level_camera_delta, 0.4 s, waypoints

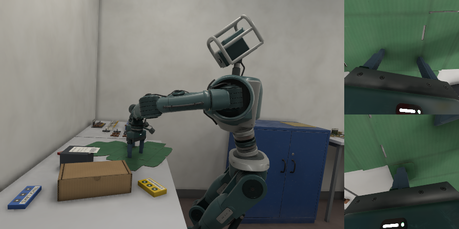R -208 358 1285, -1 100 0, -24 0 -97, 0. L -167 364 1136, -1 100 0, -47 0 -88, 88. Base. Camera 379, 1 12 99, 100 -8 0

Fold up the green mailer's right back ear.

R573464511500515500500 L500517500501500500501 B500500500
